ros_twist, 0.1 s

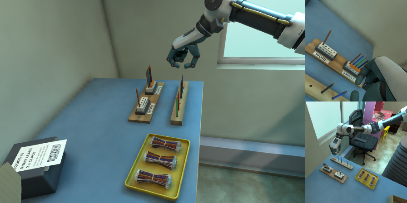R 536 -470 117, 7 3 -100, 94 34 8, 5, tips 18 33 106, 18 61 108, 6 44 74, -10 41 66, -22 39 59. Camera 259 66 415, 50 -64 -58, -82 -56 -10

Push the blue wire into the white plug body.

twist: {linear: {x: -0.007, y: 0.009, z: -0.051}, angular: {x: 0.03, y: -0.03, z: 0.00}}
gripper: {position: 0.005}
thumb: {thumb_x: 0.000, thumb_y: 0.000, thumb_z: 0.000}
index: {index_x: 0.000, index_y: 0.000, index_z: 0.000}
middle: {middle_x: 0.000, middle_y: 0.000, middle_z: 0.000}
ring: {ring_x: 0.000, ring_y: 0.000, ring_z: 0.000}
little: {little_x: 0.000, little_y: 0.000, little_z: 0.000}
